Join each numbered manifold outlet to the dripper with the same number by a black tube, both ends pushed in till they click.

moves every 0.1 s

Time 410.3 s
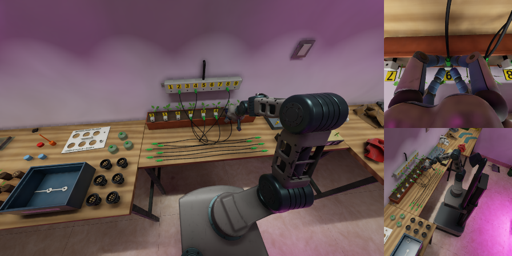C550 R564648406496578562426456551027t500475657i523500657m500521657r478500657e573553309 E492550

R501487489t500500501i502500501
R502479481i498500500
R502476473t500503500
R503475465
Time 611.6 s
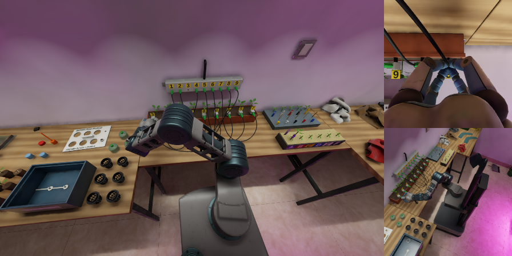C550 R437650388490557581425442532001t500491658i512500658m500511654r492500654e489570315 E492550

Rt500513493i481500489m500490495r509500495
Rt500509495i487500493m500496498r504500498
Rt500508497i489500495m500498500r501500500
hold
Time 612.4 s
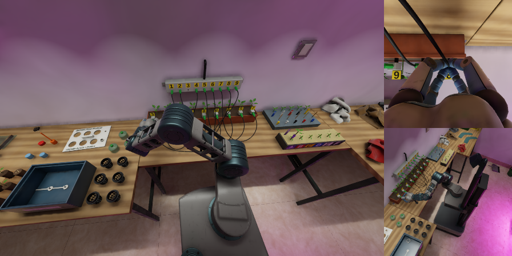C550 R438651388491558581425442533002t500490659i513500659m500512655r492500654e489570315 E492550

R501501504t500512493i483500490m500491496r508500496
R499501504t500513493i482500490m500490496r509500496
R498501504t500511494i484500492m500492497r506500497
Rt500508496i488500494m500496499r503500499
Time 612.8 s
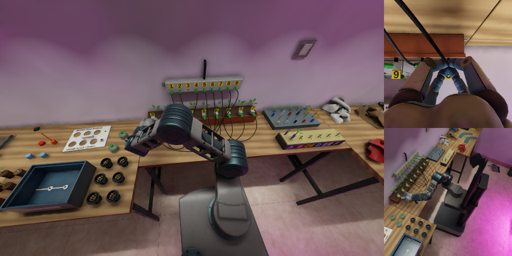C550 R437650388491558581425442533002t500491659i512500659m500511655r492500655e488570315 E492550

Rt500509496
R500501504t500510495i486500493m500495498r504500498
Ri485500492m500494497r505500497
Rt500512494i484500491m500492496r507500497
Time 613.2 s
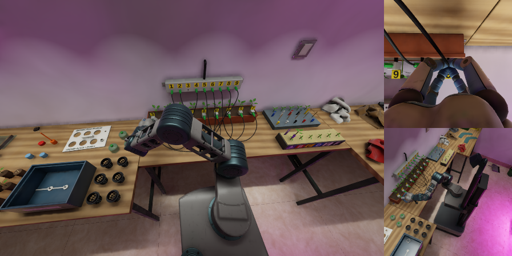C550 R437650388491558581425442533002t500490659i513500659m500511655r492500655e488570315 E492550

Rt500512493i482500490m500491495r508500496
Rt500513493i481500490m500490495r509500495
Rt500514492i480500489m500489494r510500494
Ri479500488m500488494r511500494
R500502505t500515492i478500487m500487493r512500493
R501502506t500516491i477500486m500486492r514500492
R501502508t500517490i476500485m500485491r515500491
R501501510i475500484m500484490r516500490
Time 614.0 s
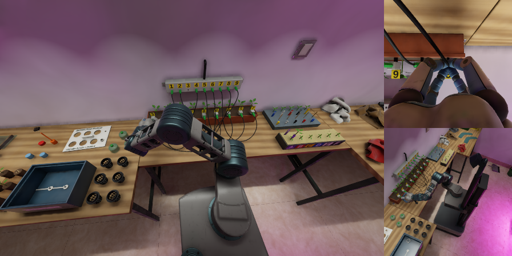C550 R437650388491558581425442533001t500491659i512500659m500511655r492500655e488570315 E492550

R501501510t500518489i474500483m500483489
R501502510t500519489i472500483m500482489r518500489
Rt500520488i471500482m500481488r519500488
Ri470500480m500480487r520500487
Rt500521487m500479486r521500486
Rt500522486i468500478m500478485r522500485
Rm500477485
Rt500523485i466500476m500476483r524500483
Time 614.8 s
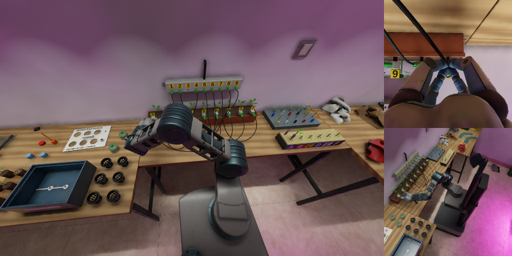C549 R437650389491558581425443533001t500491658i512500659m500511655r492500654e488570315 E492550

Rm500475483
R502503511t500524484i465500475m500474482r525500482
R503502512t500525483i464500473m500473481r526500481
R503502514t500526483i463500472m500472480r527500480
R504502516t500526482i462500471m500471479r528500479
R504502516t500527481i461500470m500470478r529500478
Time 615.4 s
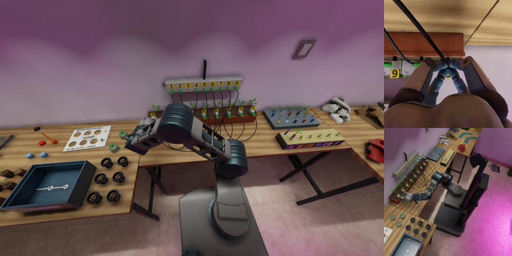C549 R437650389491558581425443533001t500491658i512500659m500511655r492500654e489569316 E492550

Rt500528481i460500469m500469477r530500477
Rt500528480i459500468m500469476r531500476
R504503516t500529480i459500467m500468475r531500475
Rt500530479i458500466m500467474r532500474
Rt500530478i457500464m500466473r533500473
Rt500531477i456500463m500465472r534500472
Ri456500462m500465471r535500471
Rt500532476i455500461m500464470r535500470
R504503517t500533475i454500459m500463468r536500468
R505502518
R505502520t500534474i453500457m500462466r537500466
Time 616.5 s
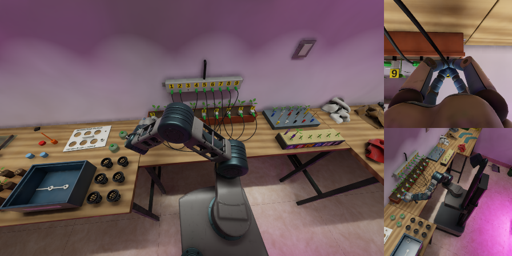C549 R437649389490558581425443532000t500491658i512500659m500511655r493500654e489569316 E492550

R506502522t500534473i452500456m500461465r538500465
R506502522t500535472i452500454m500460464r539500464
R506502522
Rt500536471i450500452m500459462r540500462
R506502522
Rt500537470i449500450m500458460r541500460
Rt500537469i449500449m500457459r542500459
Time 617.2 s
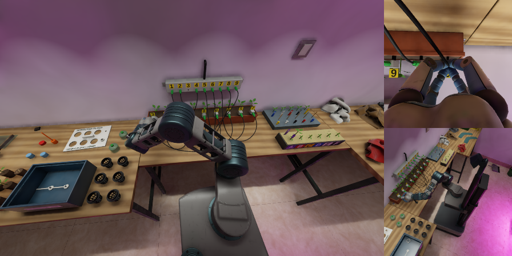C549 R437649390490559580424443532000t500491658i512500659m500510655r493500654e489569317 E492550

Rt500538468i448500447m500457458r542500458
Rt500538467i448500446m500456456r543500456
Rt500539466i447500444m500456455r543500455
R506503522
R506504522t500540465i447500442m500455453r544500453
R506506522i446500441m500454452r545500452
R506507521
hold
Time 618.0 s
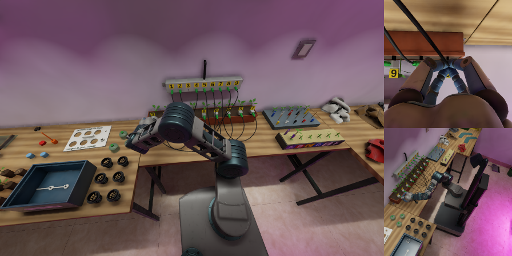C549 R437649390490558581425442532000t500492658i512500659m500510655r493500654e489569317 E492550

R506507521
hold
hold
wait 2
R506509521
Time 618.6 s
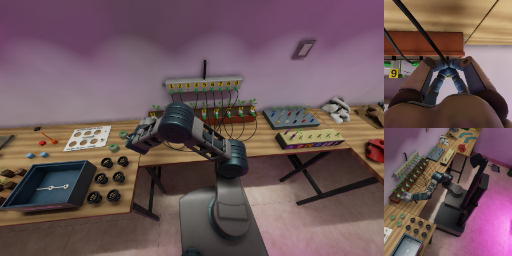C549 R437649390490558581425442531000t500492658i512500659m500510655r493500654e489569317 E492550

R506510521
R506511521
R505510518
Rt500537469i449500448m500457459r541500459
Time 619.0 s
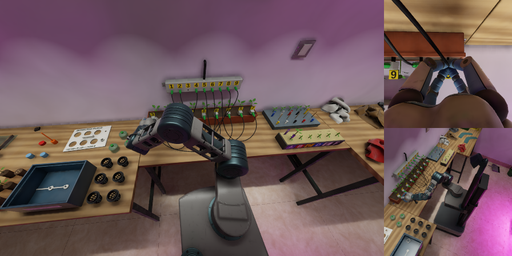C549 R437650391490557581425442531001t500491658i512500659m500510655r493500654e488570317 E492550

Rt500535472i452500454m500460464r538500464
Rt500532476i455500461m500464470r535500470
Rt500529479i459500466m500468474r531500475
Rt500526483i463500472m500472480r527500480
Rt500523486i467500478m500477485r522500485
Rt500519489i472500483m500482489r517500490
Rt500516491i478500487m500487493r512500493
R505508517t500514492i480500488m500490494r510500495
R505507513t500507495i487500492m500495498r504500498
R504505508t500495498i500500496m500505501r492500502
R503504503t500487499i510500498m500512503r485500503
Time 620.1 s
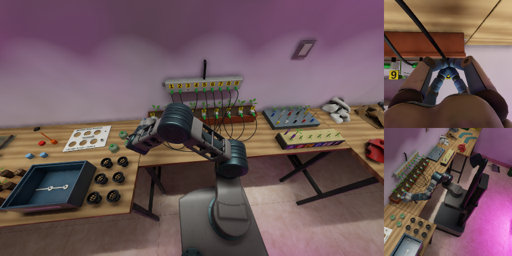C549 R437650390490557581425442532003t500490658i514500659m500511654r492500654e489570316 E492550

R502502499t500486500i511500499m500513504r483500504
R502501497i510500499m500514504r487500503
R499500496t500496500i505500500m500512503r494500501
R498500496i501500500m500503501
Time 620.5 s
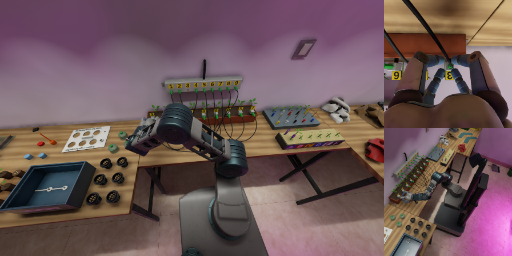C550 R437651388491558581425442533030t500476658i525500657m500525658r476500658e488570315 E492550

R498500497m500499500
R500500498r501500500
R501499497
R502491493
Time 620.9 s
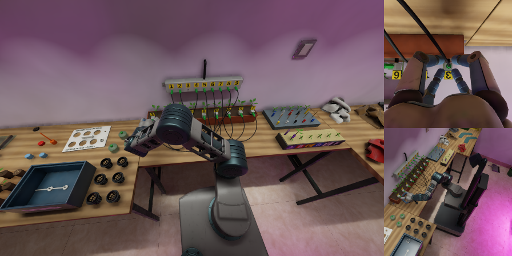C550 R437651387491558581425442533029t500476657i524500657m500525658r476500657e488569314 E492550

R502483487m500499500
R503477477
R503474468
R504473460
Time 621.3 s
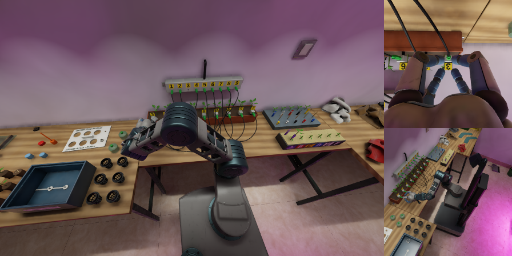C550 R438642378491558581425442533029t500476657i524500657m500524658r477500657e493564309 E492550

R507473457500502500500
R518477460499507500500
R532484467498512499500
R543493479498516499500
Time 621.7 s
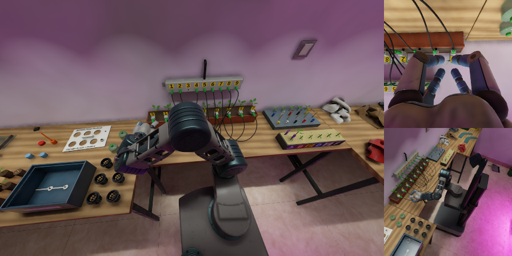C550 R446632361498559581428443540029t500476657i524500657m500524658r477500657e499558301 E492550

R549500489497518500500e514498497
R552504495497520500500e515500500
R554505496497520500500
R553506496497520500500
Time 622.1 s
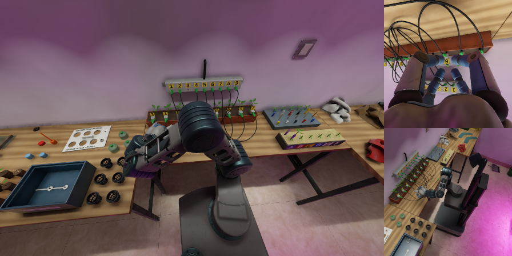C550 R468633357518562576442444560029t500476657i524500657m500524658r477500657e506556301 E492550

R553505496497521500500
R554505496497521501500
R553505496497520501500
R554505497497520501500
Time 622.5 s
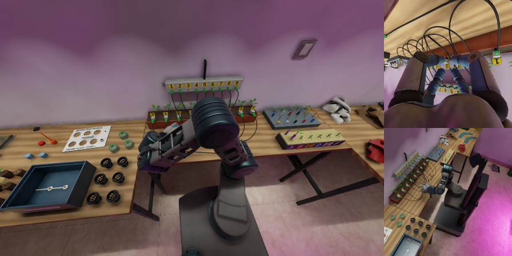C550 R491635355538566565463446576029t500476657i524500657m500524658r477500657e514554302 E492550

R553505497497520501500
R553505496497520502500
R552505496497520502500
R552505496497520502500
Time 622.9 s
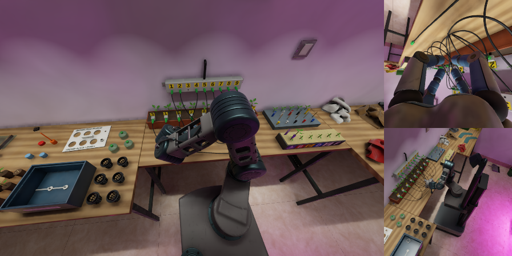C550 R514638353552569550488449585029t500476657i524500657m500524658r477500657e525552305 E492550

R552504497497519502500
R553504497498519502500
R554505496498519502500
R553505496498519502500
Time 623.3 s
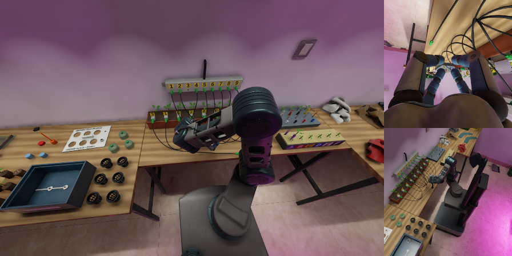C550 R537640351561572531514451586029t500476657i524500657m500524658r477500657e538550306 E492550

R553504496498519503500
R553504497499519503500
R552505497499519503500
R549510497499518503500
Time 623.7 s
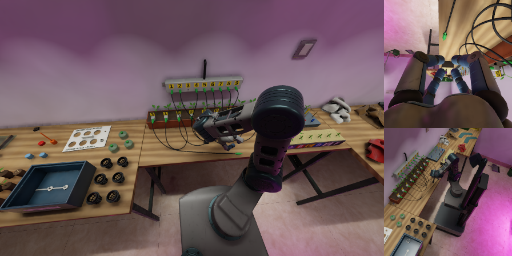C550 R560642349564576511540454580029t500476657i524500657m500524658r477500657e550549305 E492550

R543516497500516502500
R529525497500510501500e503508506
R513532498500504501500
R503529499
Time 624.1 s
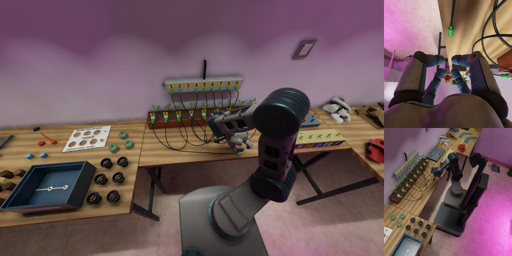C550 R573653348564577500553456572029t500476657i524500657m500524658r477500657e552552308 E492550

R500521500
R500511500
hold
R499500500500500500500
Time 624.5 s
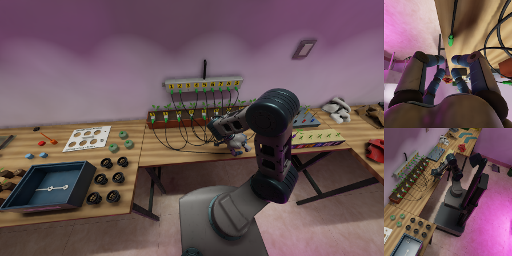C550 R573658348563577501553456572029t500476657i524500657m500524658r477500657e550554310 E492550

hold
hold
hold
R499509502
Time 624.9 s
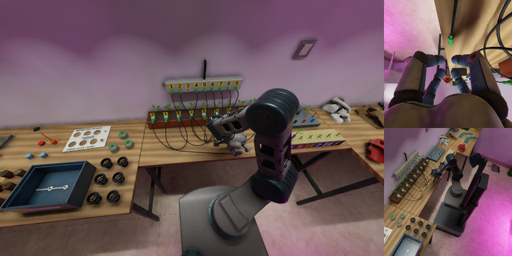C550 R573658348564577501553456572029t500476657i524500657m500524658r477500657e550554310 E492550

R498518503500501501500
R498522504
R498522503501500501500
R498518502
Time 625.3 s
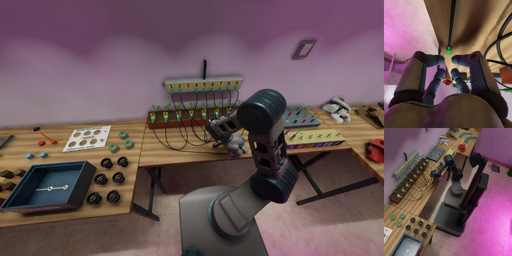C550 R572667349563578500554456572029t500476657i524500657m500524658r477500657e546558316 E492550

R498514501
R499510501
R500507500
R500504500
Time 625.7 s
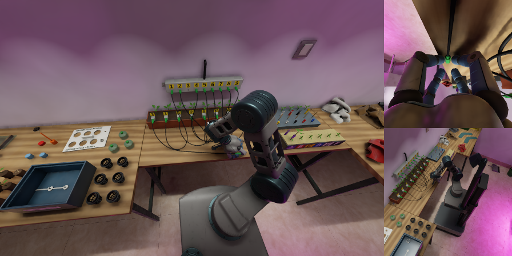C550 R572672350563578501554456572029t500476657i524500657m500524658r477500657e544560319 E492550

hold
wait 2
Rt500505500i495500500m500495500r505500500
hold
Rt500505500i495500500m500494500r505500500
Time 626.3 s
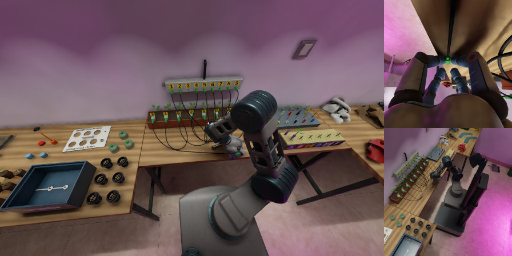C550 R572672350563578501554456572022t500479657i521500657m500521658r480500657e544561319 E492550

Rt500505500i495500500m500494500r505500500
Rt500505500i495500500m500494500r505500500
Rt500505500i495500500m500494500r505500500
Rt500505500i494500500m500494500r505500500
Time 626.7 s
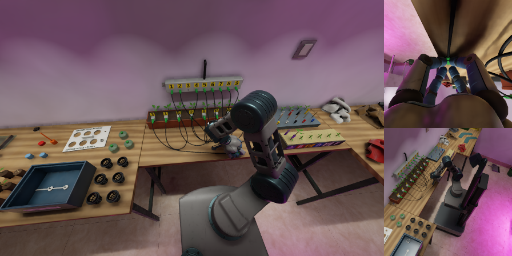C550 R572672350563578501554456572011t500484658i518500658m500514658r485500658e544561319 E492550

Rt500506500i493500500m500494500r505500500
Rt500507499i492500499m500494500r505500500
Rt500508498i491500498m500494499r506500499
R501501500t500509498i489500498r507500499
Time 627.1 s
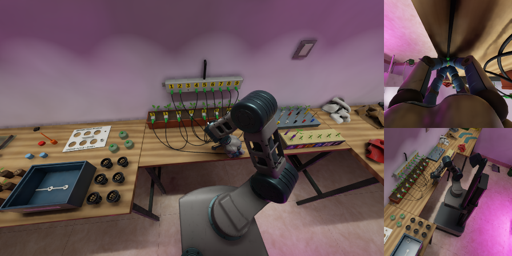C550 R572672350563578501554456572005t500486660i516500660m500510659r488500659e544560319 E492550

R501501500t500520489i471500483m500475484r524500485
Rt500534475i451500459m500455461r544500462
Rt500545461i442500435m500446438r553500439
Ri443500437m500447440r552500441
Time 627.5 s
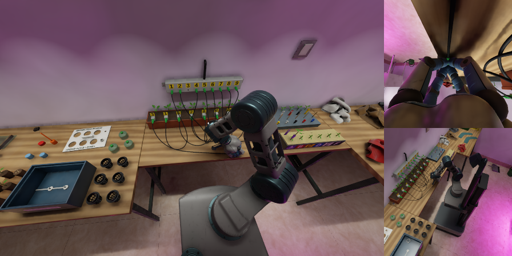C550 R572672350563578501554456572000t500487660i513500660m500507658r491500658e544561319 E492550

Rt500544462
Rt500541467i446500446m500452449r549500450
Rt500536473i451500456m500456459r544500460
R500501500t500532478i456500465m500462468r539500468
Rt500527483i463500473m500468476r532500476
Ri462500472m500467475r533500475
Rt500531478i457500465m500462468r538500468
Rt500535475i452500459m500457462r543500462
Rt500538470i449500451m500454454r547500455
Rt500541466i446500444m500451447r550500448
Rt500544462i443500437m500449440r552500441
hold
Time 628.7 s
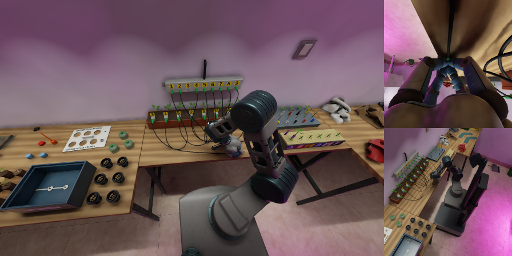C550 R572672350563578501554456572000t500487660i513500660m500506657r491500658e544561319 E492550

R500494500
R500483500
R500470501t500541467i446500446m500452450r549500450
R498460501500499500500t500536473i451500456m500457459r544500459
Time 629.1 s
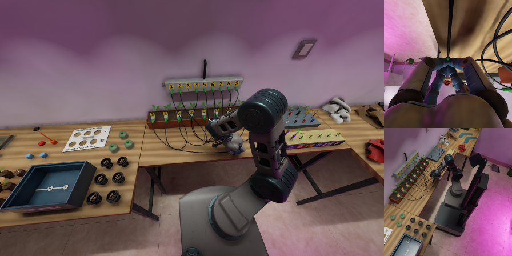C550 R572663350562578501554456572000t500487660i513500660m500506657r491500658e547557315 E492550

R492457505500495500500t500532478i456500465m500462468r539500468
R482460510500489500500t500533476i455500462m500460465r541500465
R475466514500485499500t500537472i451500455m500456458r545500458
R471474516499482499500t500540468i447500448m500453451r548500451
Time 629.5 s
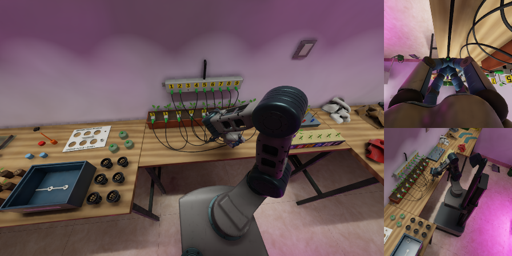C550 R564647354561578512541456580000t500487660i513500660m500506657r491500658e551550307 E492550

R470479516499481500500t500543464i444500441m500450444r551500445
R470481516500481500500t500544462i443500437m500449441r552500441
R470481517500481500500
R470481517500480500500t500542464i445500441m500451445r551500445
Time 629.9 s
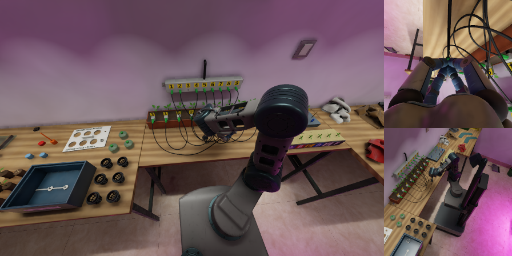C550 R551638362555579528517457589000t500487660i513500660m500506657r491500658e551548305 E492550

R470481517500481500500t500539470i448500451m500455455r547500455
R470481516500481500500t500534475i453500460m500460463r542500463
R470481517500481500500t500529481i460500469m500466472r536500472
R471481517501481500500t500525484i465500475m500470478r531500478
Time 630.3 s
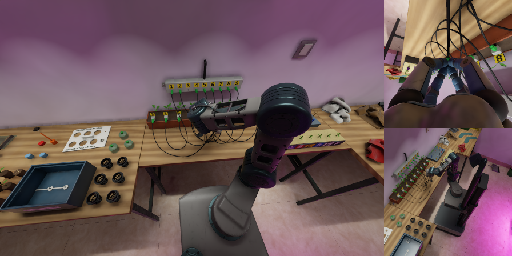C550 R537630370545579542491457590000t500487660i514500660m500506658r490500658e551547305 E492550

R471481517501481500500
R471481517500481500500
R471481517500481500500t500527483i463500474m500469476r533500476
R470481517500480501500i462500473m500468475r534500475
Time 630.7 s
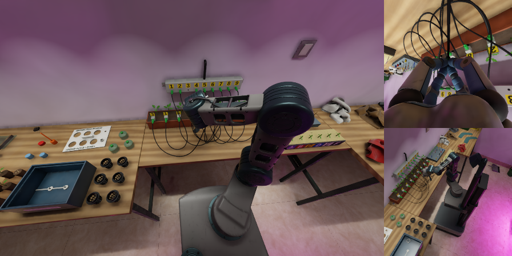C550 R525622377531579553466457584000t500487660i514500660m500506658r490500658e551547305 E492550

R470481517500480501500t500528482i461500472m500467474r535500474
R471481517500481500500t500529481i460500470m500466473r536500473
R472481518500481500500t500530480i459500469m500465471r537500471
R471481518500481501500t500533476i455500462m500460465r541500465
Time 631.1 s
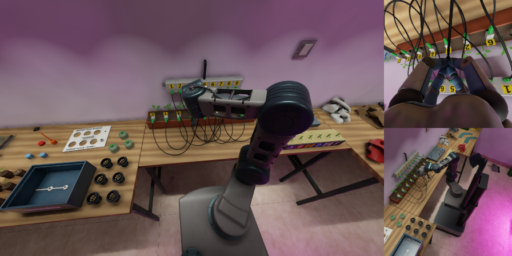C550 R512614385515580559444458571000t500487660i514500660m500506658r490500658e552547306 E492550

R472481517500481501500t500537472i450500455m500456458r545500458
R471481518500481500500t500540468i447500448m500453451r549500451
R474484525500483500500t500543464i444500441m500450444r551500444
R479489536500487501500t500544462i443500437m500449441r553500441
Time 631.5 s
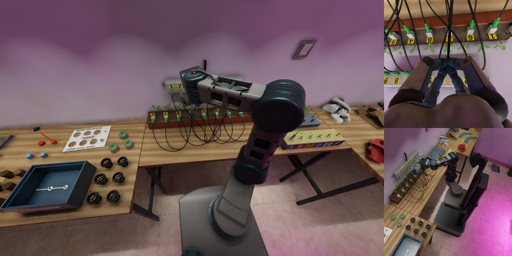C550 R500606395499580560428458555000t500487660i513500660m500505657r490500658e550547308 E492550

R486494541500492501500
R492499540m500450441
R496502533
R498503525
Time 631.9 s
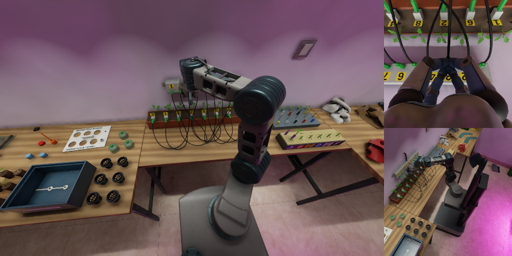C550 R496606410496580559425458552000t500487660i513500660m500505657r490500658e542549316 E492550

R500503515e496507510
R501501506t500543464i445500441m500451445r551500444
Rt500539470i448500451m500455455r547500454
Rt500534475i453500460m500460464r542500463
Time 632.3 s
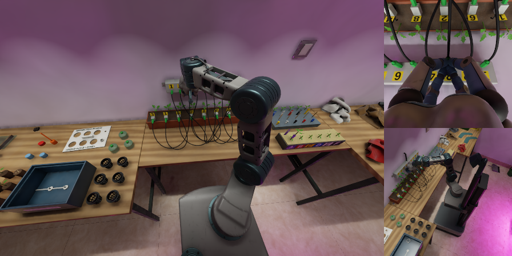C550 R496606413496580560425458551000t500487660i513500660m500505657r490500658e541551319 E492550

Rt500529481i460500470m500466473r536500472
Rt500526484i465500475m500471478r531500477
R500500500
R499500501
R498499503499500500500i463500474m500470477r533500476
